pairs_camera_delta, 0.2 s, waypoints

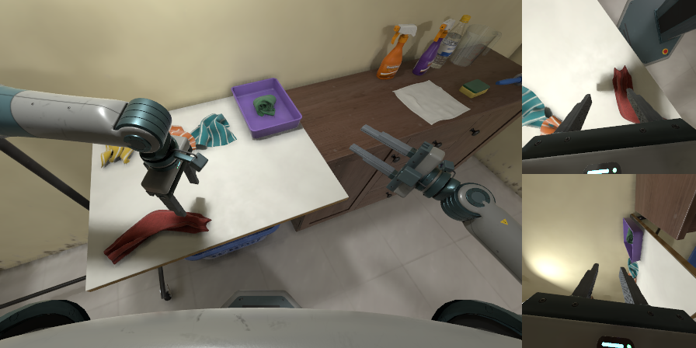R 259 -90 596, -71 -59 39, -22 71 67, 49. L -192 57 601, 0 53 85, -20 83 -52, 84. Base. Head 0 56. Camera 1446, 0 -56 -83

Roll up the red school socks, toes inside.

R: position x=+2 y=-1 z=+1 rotation rx=+8.0 ry=+6.5 rz=-4.7 | L: position x=-13 y=+41 z=+5 rotation rx=-2.1 ry=-3.2 rz=-4.7 grip=-1 | base forward=+0 left=+0 turn_left=+0.0 | head pan=+0.1 tilt=+0.0
